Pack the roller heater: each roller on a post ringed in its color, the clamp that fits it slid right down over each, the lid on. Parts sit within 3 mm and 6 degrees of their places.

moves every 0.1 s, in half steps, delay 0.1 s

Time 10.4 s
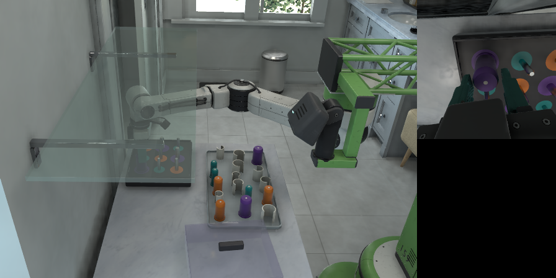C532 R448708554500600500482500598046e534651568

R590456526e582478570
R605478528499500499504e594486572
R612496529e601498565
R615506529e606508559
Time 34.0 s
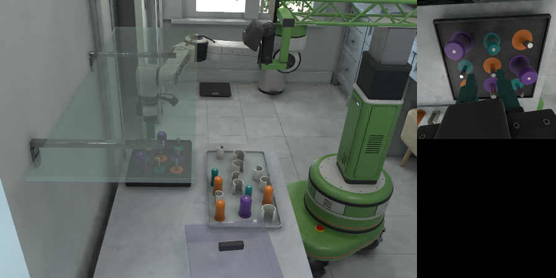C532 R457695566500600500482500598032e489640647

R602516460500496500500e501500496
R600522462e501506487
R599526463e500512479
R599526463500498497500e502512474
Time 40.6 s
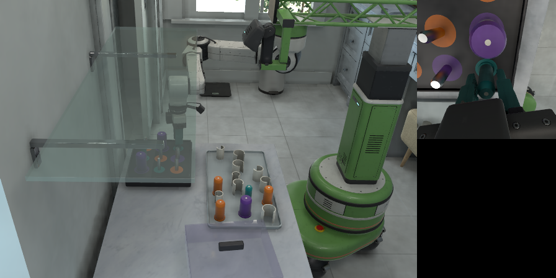C532 R475715591500600500477500597037e492650675

R500480500
R501458499
R501432496e500454494
R508416488
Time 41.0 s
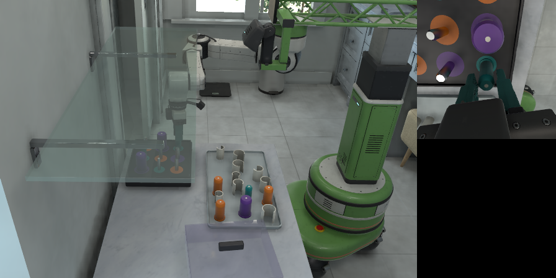C532 R475707590499600500477500597032e492645675

R524422465
R541444440
R555474423501500499500
R558498415501500499511e489494420
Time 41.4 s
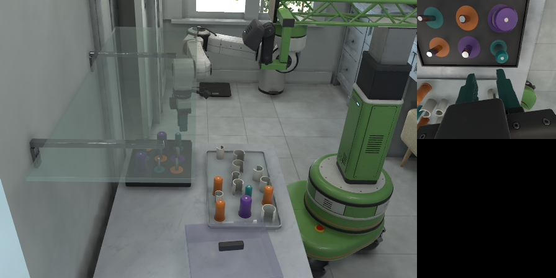C532 R483695579499600500477500597032e490638665

R560518414e492504414
R557524414e496506415
R558526415
R558524415
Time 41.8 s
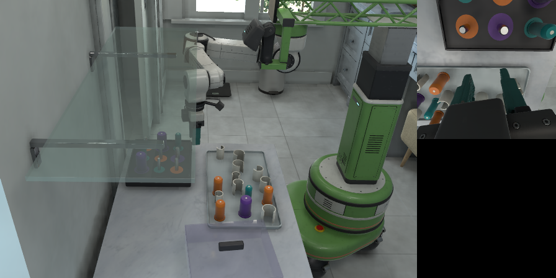C532 R495699561500600501477499597043e489639647

R558526415
R558526415
R554526420e517516416
R549524426e521508424
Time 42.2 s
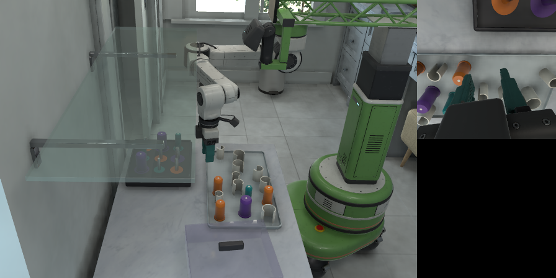C532 R507705543500600501477499597043e492643628

R540526442
R531528458
R517520475
R508518488
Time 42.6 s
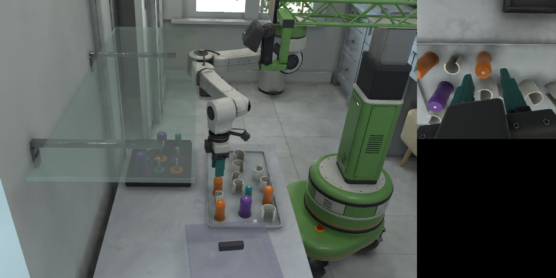C532 R514710533500600501477499597043e495646617

R501510499
hold
hold
hold
hold
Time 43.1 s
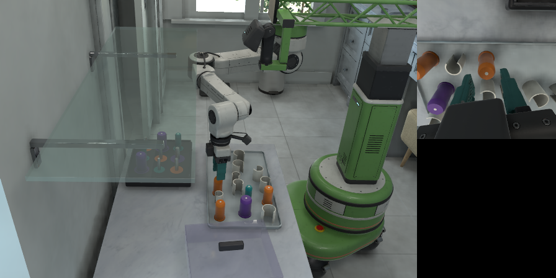C532 R514712533500600500477500597043e495647617

hold
hold
R497500500
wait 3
R501516501
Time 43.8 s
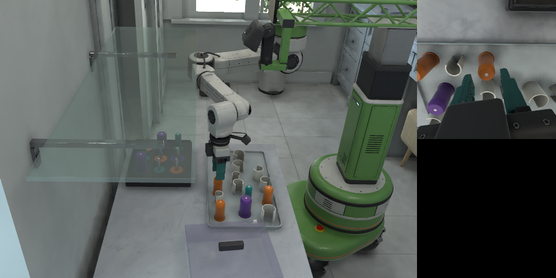C532 R514712533500600500477500597043e495647617

R503534500
R503546500
R501546499
R500538500e501516501
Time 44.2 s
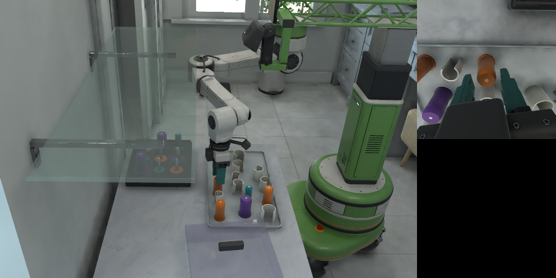C532 R514719533500600500477500597043e496653617

R500524500
hold
R501504501
hold
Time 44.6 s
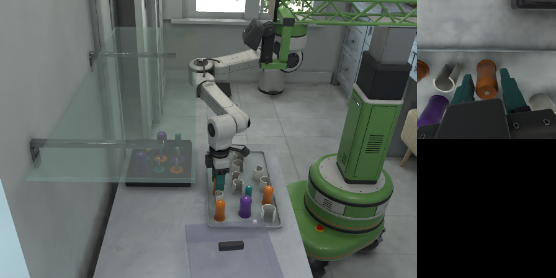C532 R514724533500600500477500597043e496654617

R500498500500500500460
R500498500500500500460
R500498500500500500460
hold
R500500500
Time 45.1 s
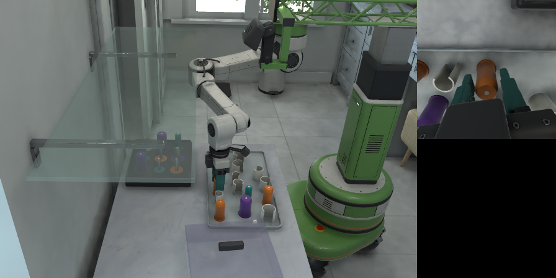C532 R514724533500600500477500597033e496654617

R500500500500500500467
hold
hold
R500488500
R499470501
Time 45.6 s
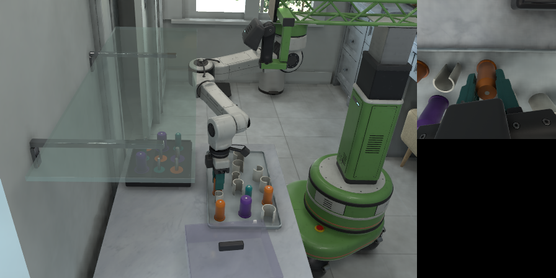C532 R514723533500600500477500597030e496653617

R490446508
R477424519e488454525
R459418533e485450543
R443428548e483458555
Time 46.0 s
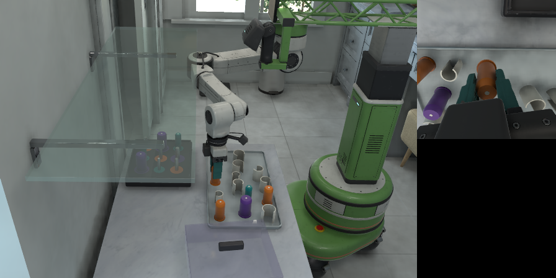C532 R509709537500600500477500597030e494645622

R428448558e482472567
R421464563e483482572
R417478567e486486574
R414484568e490486570
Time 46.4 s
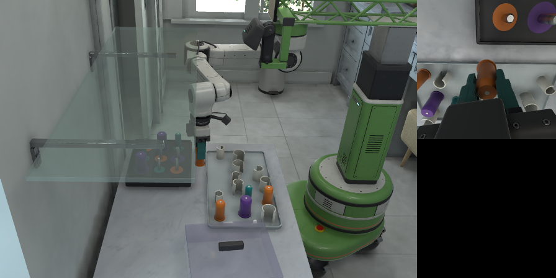C532 R493700550500600500477500597030e490641636

R414486568
R415486569
R415484569
R414486568
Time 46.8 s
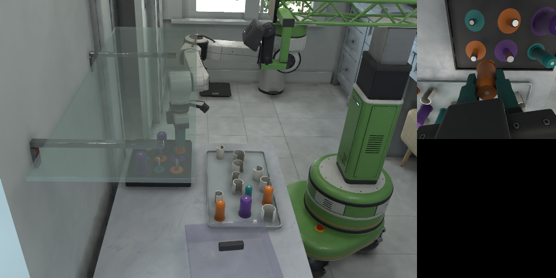C532 R475698565500600500477500597030e489640650

R414486568e502492551
R415488569e504490547
R417486567e505490539
R421488563
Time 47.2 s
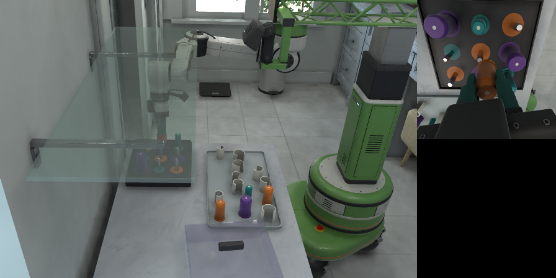C532 R457695579500600500477500597030e489638659

R430492556
R445502545
R463510531
R480514516
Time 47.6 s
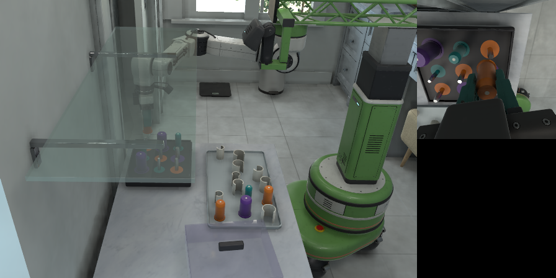C532 R445695589501600500477500597030e490639662

R490510508
hold
R500500500499500501500
hold
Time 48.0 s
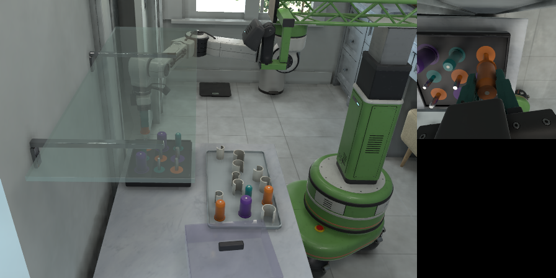C532 R443696590500600500477500597030e490640663

hold
R501514499
R501530499
R500538500
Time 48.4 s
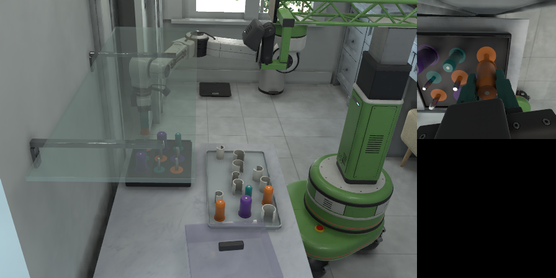C532 R443700589500600500477500597030e489642663

R500538500e499512499
R500548500
R500556500
R500552500
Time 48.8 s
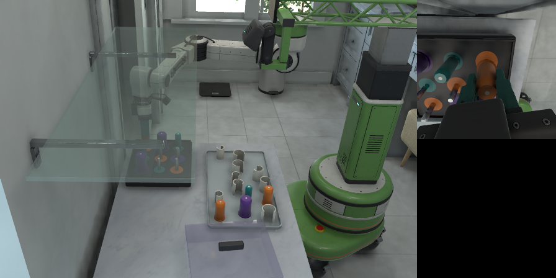C532 R443710589500600500477500597030e489647663

R500536500500500500515
R500518500500500500509
hold
hold
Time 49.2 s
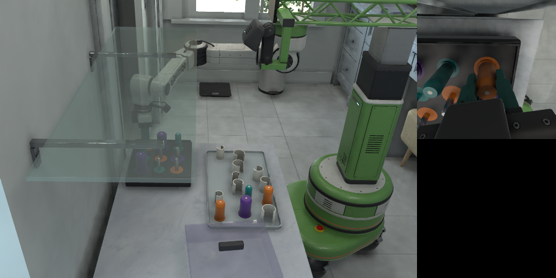C532 R443715589500600500477500597030e489650662

hold
hold
hold
hold
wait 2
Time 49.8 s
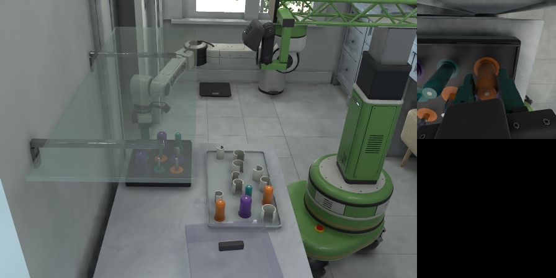C532 R443715589500600500477500597039e489650662

R501496501
R501478501
R501454499
R503426494
R509412487e500446492
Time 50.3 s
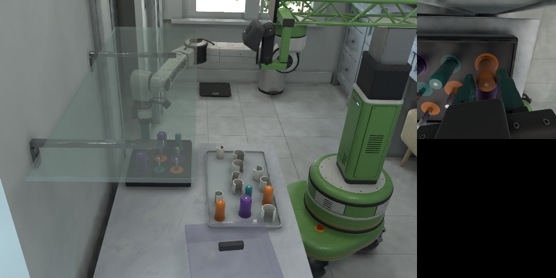C532 R443706589500600500477500597039e489646663

R532432462e499456480
R556464432e498474463
R570492415
R573504415500500500504
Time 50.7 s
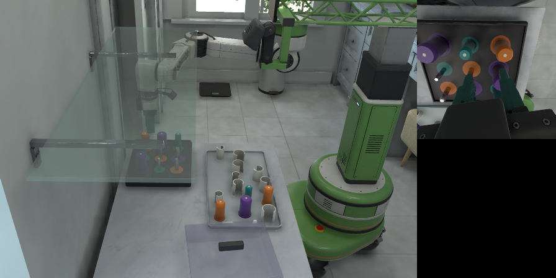C532 R454697577500600500477500597039e489640656

R571512413
R571514413e501504436
R571514413e504502430
R573512415e507504428
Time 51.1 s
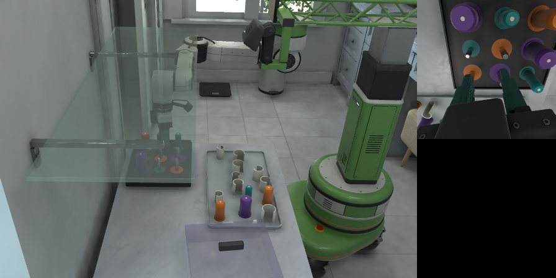C532 R469700559500600500477500597043e489641643

R573514415e511506426
R571512413
R571512413
R571510413
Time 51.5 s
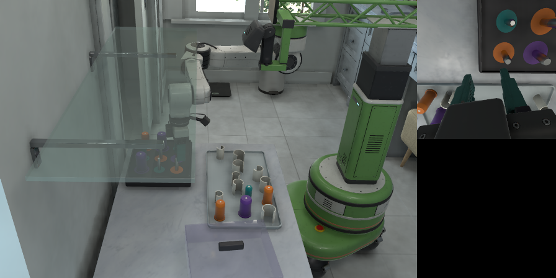C532 R484702540500600500477500597043e492643626

R571512413e529504415
R571512413
R571512413
R570514415
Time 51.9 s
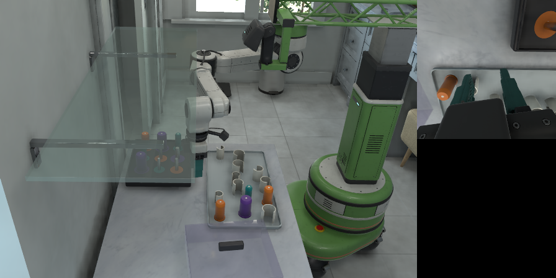C532 R499705522500600500477500597043e500644608

R570512418e550504418
R565512423
R552514437
R539520452
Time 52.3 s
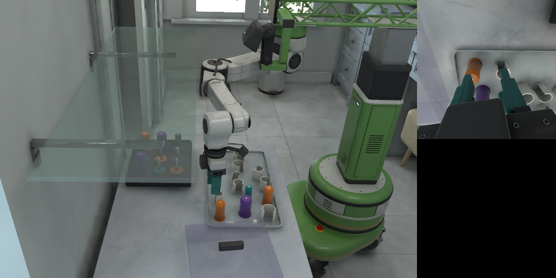C532 R512708506500600500477500597043e510646592

R523520472
R512518487500500500500
hold
R501504499
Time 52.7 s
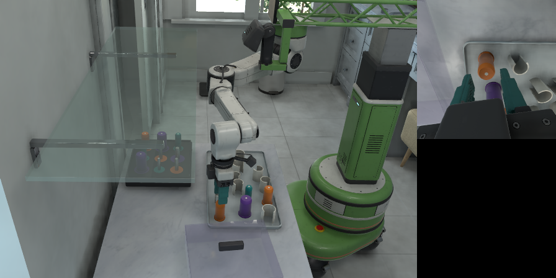C532 R516712502500600500477499597043e514649588

hold
hold
R499516501
R499534501
R499546501
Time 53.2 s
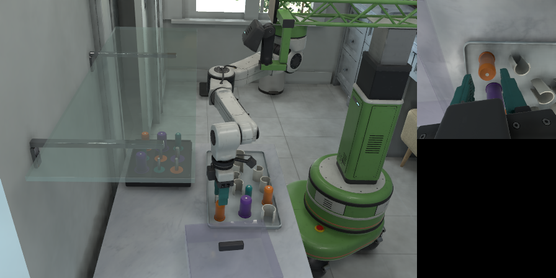C532 R516714502500600500477500597043e514651588

R500546500e504518498
R500536500
R500522500
R501512501
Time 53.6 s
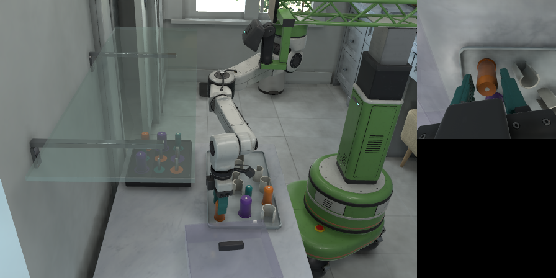C532 R515723502500600500477500597043e515654587

hold
hold
R500498500500500500460
R500498500500500500460
R500498500500500500460
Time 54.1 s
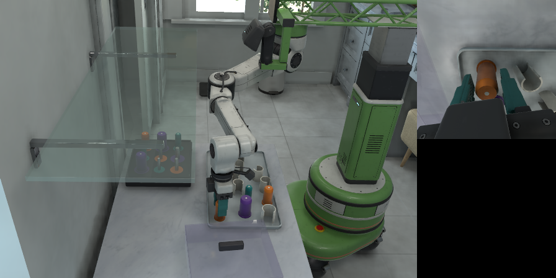C532 R516724502500600500477500597043e515655587

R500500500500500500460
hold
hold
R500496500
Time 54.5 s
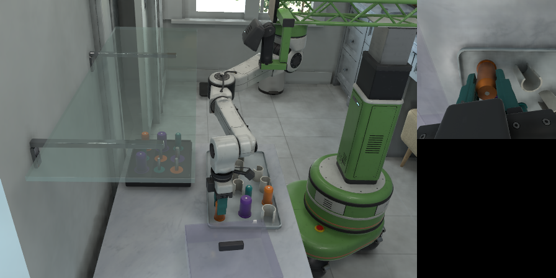C532 R516724502500600500477500597030e515655587

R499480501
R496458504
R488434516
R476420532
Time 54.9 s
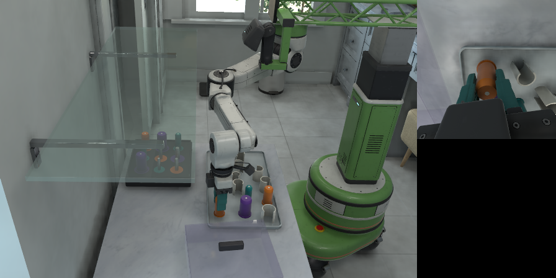C532 R514716503500600500477500597030e513651589

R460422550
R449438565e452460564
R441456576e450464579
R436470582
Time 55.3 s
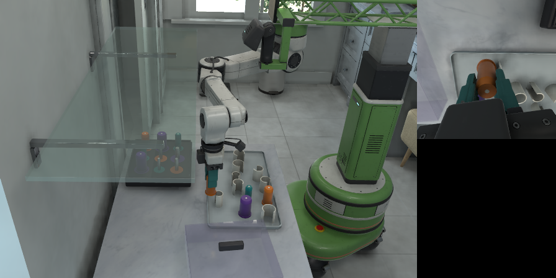C532 R504702516499600500477500597030e503643603

R435482586
R433482585
R433486585e467490586
R433486585e473486583
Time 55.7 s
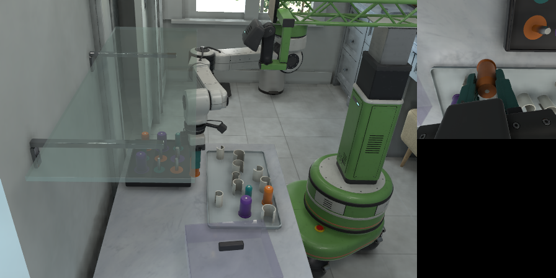C532 R490699534500600500477500597030e494641620

R433486585500500500500e477490582
R433486585e481496577
R433486585e486492577
R434488584
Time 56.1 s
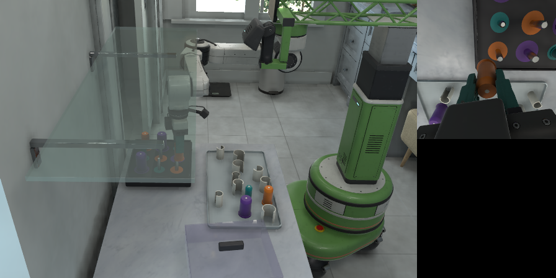C532 R476696552500600500477500597030e490639638

R436488582
R440486575
R450496563
R462506547e499502534
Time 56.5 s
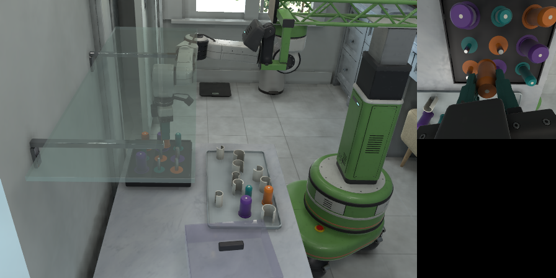C532 R463694568500600500477500597030e489639650

R477512528e499500518
R489514515
hold
hold
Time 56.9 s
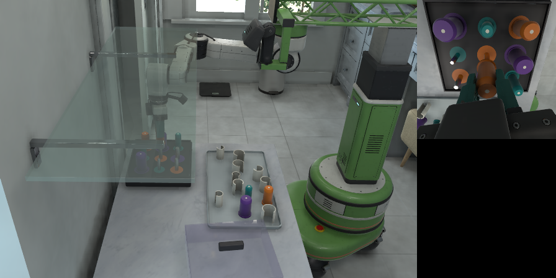C532 R460697572500600500477500597030e489640654

hold
R500500500
R500502500
R497514500
R497526500
